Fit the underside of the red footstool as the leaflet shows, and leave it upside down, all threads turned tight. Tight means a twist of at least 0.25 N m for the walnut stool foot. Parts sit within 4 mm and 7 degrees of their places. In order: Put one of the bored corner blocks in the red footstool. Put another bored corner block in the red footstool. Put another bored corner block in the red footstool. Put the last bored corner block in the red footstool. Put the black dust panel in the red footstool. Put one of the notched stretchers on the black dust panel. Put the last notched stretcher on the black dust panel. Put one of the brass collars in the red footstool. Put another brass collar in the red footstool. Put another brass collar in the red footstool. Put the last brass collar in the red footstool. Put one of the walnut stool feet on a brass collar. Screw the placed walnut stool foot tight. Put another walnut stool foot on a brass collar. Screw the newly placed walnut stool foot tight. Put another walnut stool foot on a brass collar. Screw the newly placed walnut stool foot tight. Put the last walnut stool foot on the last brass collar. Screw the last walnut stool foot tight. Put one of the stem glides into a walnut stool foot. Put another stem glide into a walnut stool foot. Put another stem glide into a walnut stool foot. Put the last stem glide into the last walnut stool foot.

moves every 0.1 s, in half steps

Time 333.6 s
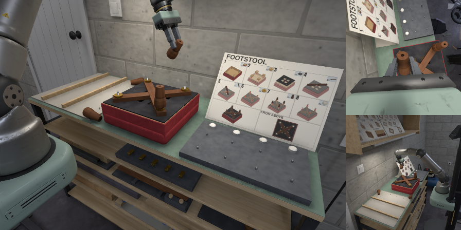C530 R502537451542586471444500417033e410473409

R550520492472470452500
R535556496476468451500
R522578501480470453500
R512586503484474458500
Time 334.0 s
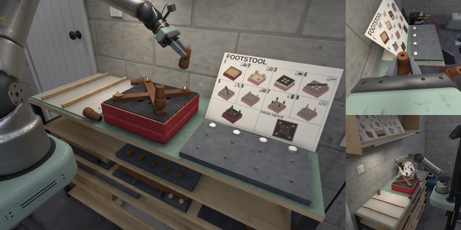C530 R511547450575559471464500407033e396482418

R505574504489480466500
R501550503493486477500
R502528501497492488500
hold
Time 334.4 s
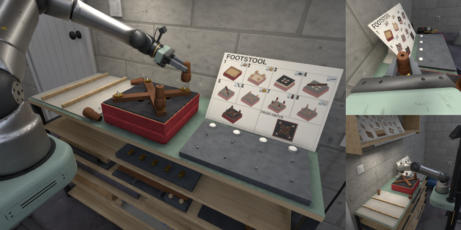C530 R512559450588542477475501403033e385499427

hold
hold
hold
hold
R498512499497500501500
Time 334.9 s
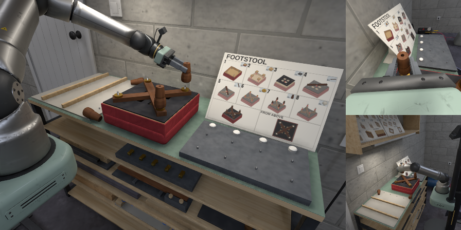C530 R512559450588542477475501403033e385499427

R496522500
R497520501499500502500
R500514500
R500514500
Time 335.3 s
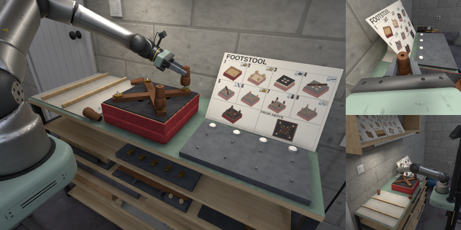C530 R511563450587543477475499403033e385501428

R500514500
R500512500
R501512498
hold
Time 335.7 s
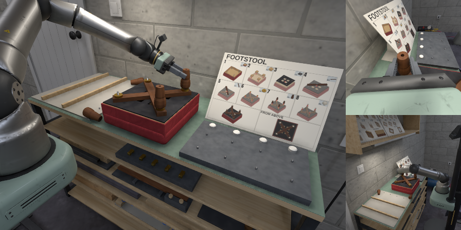C530 R511566450587543477475499403033e385503429

hold
R500504500500500500515
hold
R500502500
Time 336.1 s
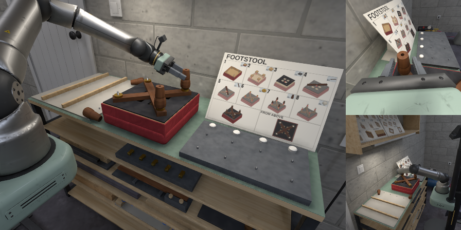C530 R511566450587543477475499403048e385503429

hold
R500500500500500504500
R501504498506496525500
R502504496509490546500
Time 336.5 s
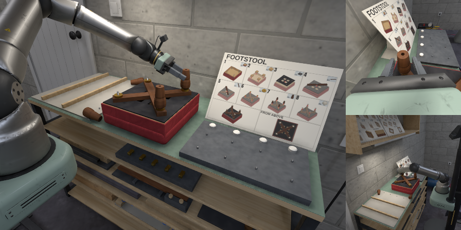C530 R511567450584550479476499403048e389497427

R503504499511480558500
R500504504508470559500
R498502504504460557500e622412402
R498500504501452555500e613442413
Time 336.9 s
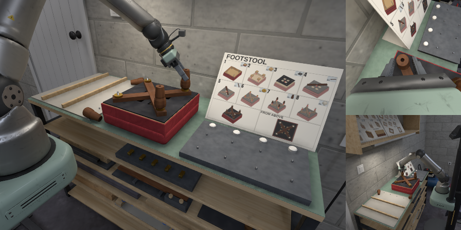C530 R511568450557582497498498400048e415472407

R497502503494444555500e612468424
R497502503491438553500
R495504502483426552500
R496506500472412551500
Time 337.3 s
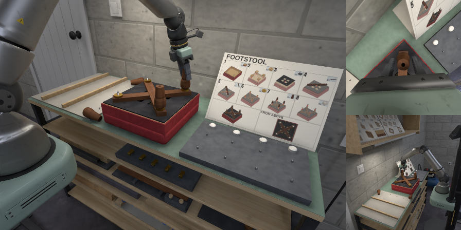C530 R510568451519598507546498411048e438469394

R496506498474406537500
R499504497488408516500
R499500497497408505500
R500502500499402502500
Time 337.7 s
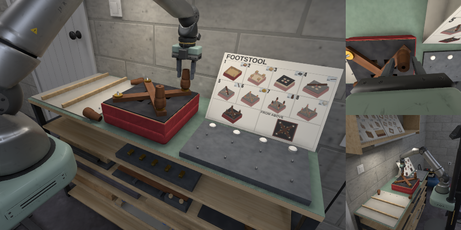C530 R510568450500600500593500464048e450475392

R500502500500398500500
R500500500500398500500
R500500500500398500500
R500502500500398500500
